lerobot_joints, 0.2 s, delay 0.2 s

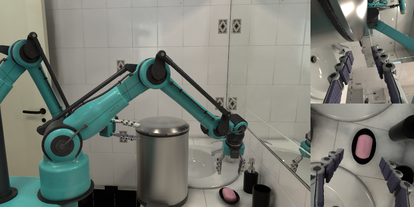R joints 66 56 130 18 81 -67, 385 -771 159, 34 -1 -94, -1 -100 1, 78. L joints -40 41 158 86 68 2, 306 -358 360, -30 -95 -6, -1 -6 100, 41. Torso joints 269. Camera -649 -529 659, 98 9 -18, 9 -100 -1
{"right_j1.pos": 65.6, "right_j2.pos": 56.2, "right_j3.pos": 129.9, "right_j4.pos": 17.8, "right_j5.pos": 81.2, "right_j6.pos": -66.8, "right_grip.pos": 67, "left_j1.pos": -39.7, "left_j2.pos": 41.4, "left_j3.pos": 158.3, "left_j4.pos": 86.2, "left_j5.pos": 67.8, "left_j6.pos": 1.8, "left_grip.pos": 36, "t1.pos": 269.5}

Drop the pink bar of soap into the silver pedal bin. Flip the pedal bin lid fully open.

{"right_j1.pos": 66.5, "right_j2.pos": 64.8, "right_j3.pos": 133.1, "right_j4.pos": 20.3, "right_j5.pos": 81.3, "right_j6.pos": -67.8, "right_grip.pos": 65, "left_j1.pos": -41.1, "left_j2.pos": 45.7, "left_j3.pos": 160.5, "left_j4.pos": 90.0, "left_j5.pos": 67.2, "left_j6.pos": -0.2, "left_grip.pos": 36, "t1.pos": 269.6}
